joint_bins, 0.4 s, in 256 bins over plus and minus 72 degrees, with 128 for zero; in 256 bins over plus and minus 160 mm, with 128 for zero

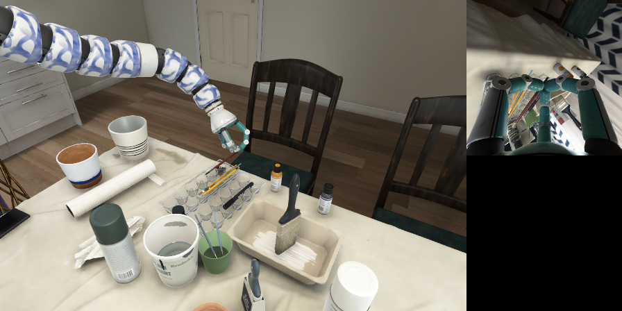R joints 7 13 -17 8 -71 -23 88, 840 -127 843, 41 -53 -75, 46 -59 67, 1, tips 0 -10 132, 7 5 132, -6 5 133. Torso joints 796. Camera 633 -891 1394, 19 79 -59, 97 -24 -1

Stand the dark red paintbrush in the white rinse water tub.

125 122 127 138 124 127 123 0 128 128 128 128 128 128 128 128 128 128
